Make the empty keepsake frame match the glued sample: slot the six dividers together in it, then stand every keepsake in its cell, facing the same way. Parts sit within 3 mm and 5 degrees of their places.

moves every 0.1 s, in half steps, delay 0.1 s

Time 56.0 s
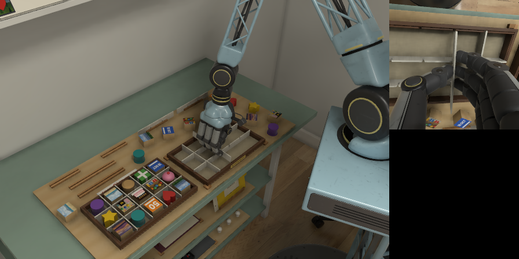C539 R517733517495599490431489428000t500488675i530509678m500508678r470508677e558556522

R500486500
R500492500
R500496500
hold
hold
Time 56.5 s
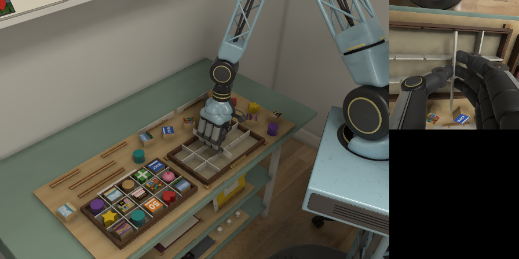C539 R517731517495599490431489428000t500488675i530509678m500508678r470508677e561553521

R502502496494498495500
R504504495489498488500
R504506499490498490500
R502508499494500495500
Ri500489495m500484492
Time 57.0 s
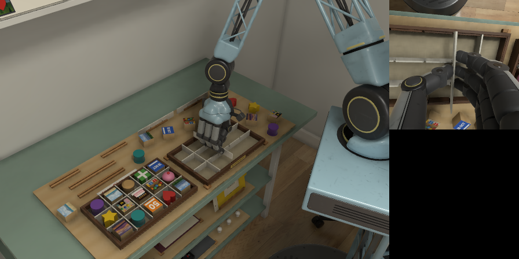C539 R518731516501599484432489428000t500488675i530509678m500508678r470508677e562556525

R502502499499500498500
R500500500
hold
hold
R500504500
R502510499
